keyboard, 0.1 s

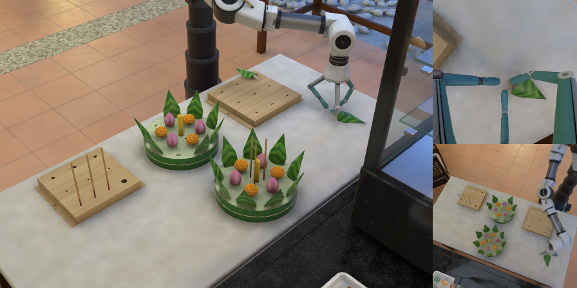R 375 1057 1493, 0 100 0, 86 0 -52, 23, tips 0 -18 167, 16 9 168, -16 9 167. Base. Camera 1056, -1 62 78, 100 1 0

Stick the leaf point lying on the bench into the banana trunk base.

> d1 f2 s1
